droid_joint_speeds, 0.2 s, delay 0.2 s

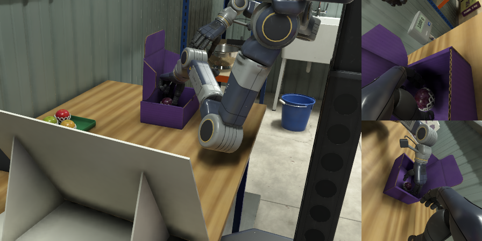R joints 94 72 -84 119 102 -64 -61, 390 -245 953, 34 2 -94, 25 96 12, 73, tips 15 3 124, 21 91 125, 4 90 125, -13 91 122, -27 91 108. L joints 15 21 -62 103 8 -66 -2, 443 -60 817, 25 2 -97, -62 77 -15, 58, tips 15 -10 124, 23 -83 125, 6 -83 125, -10 -40 66, -21 -39 59. Torso joints 539. Base. Camera -39 1136 1280, 32 -87 -38, -93 -36 6

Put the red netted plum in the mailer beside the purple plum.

[0.01, 0.00, 0.00, 0.01, 0.00, 0.00, 0.00, 0.24, 0.000, 0.000, 0.000, 0.000, 0.000, 0.000, 0.000, 0.000, 0.000, 0.000, 0.000, 0.000, 0.000, 0.000, 0.000, -0.15, 0.09, 0.06, 0.61, -0.04, -0.70, 0.23, 0.40, 0.000, 0.000, 0.000, 0.000, 0.000, 0.000, 0.000, 0.000, 0.000, 0.000, 0.000, 0.000, 0.000, 0.000, 0.000, -0.001, 0.000, 0.000, 0.00]
